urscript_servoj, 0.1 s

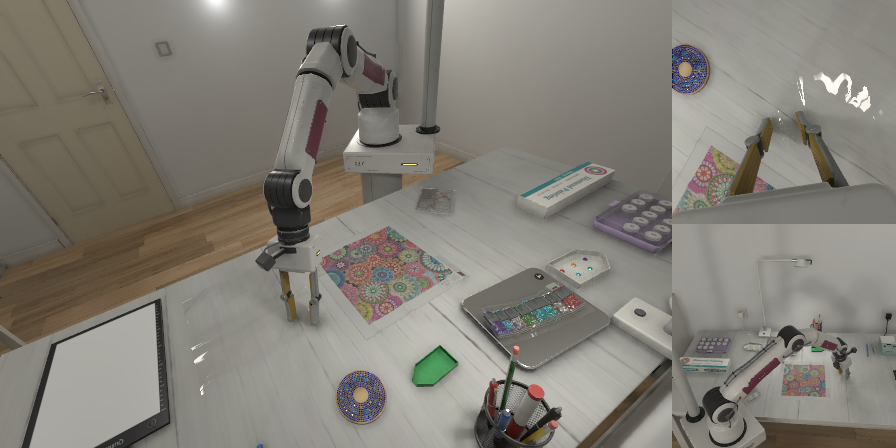R joints 5 60 69 6 34 -9, 744 -48 23, 30 3 -95, 0 -100 -3, 42. Camera 1106 202 561, -75 -29 -59, -28 95 -12
servoj([0.0881, 1.0451, 1.2107, 0.1058, 0.5917, -0.1654])
rq_move(180)

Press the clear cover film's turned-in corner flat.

servoj([0.0865, 1.0456, 1.2098, 0.1049, 0.5921, -0.1631])
rq_move(159)
